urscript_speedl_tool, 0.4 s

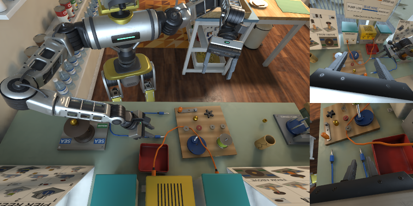R 1 670 270, 62 79 0, 0 0 -100, 29. L 239 414 400, -25 57 -78, -95 0 31, 80. Base. Camera 742, 2 84 54, 100 -3 0

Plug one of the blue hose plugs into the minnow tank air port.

speedl(in_tool([-0.016, 0.003, 0.117, 0.05, 0.00, -0.06]), a=5) # right
rq_move(187) # right
speedl(in_tool([0.000, 0.000, 0.000, 0.00, 0.00, 0.00]), a=5) # left
rq_move(69) # left
set_base([0.000, 0.000, 0.000])
